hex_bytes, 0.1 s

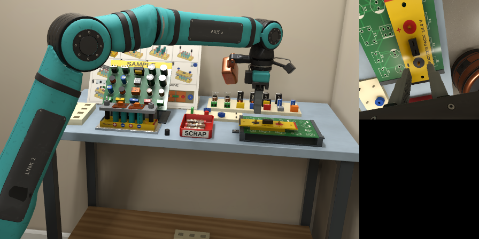R 249 368 1234, 0 100 1, -13 1 -99, 29. Camera 1312, 1 32 95, 100 -3 0

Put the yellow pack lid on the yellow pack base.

853801803800800800BD9
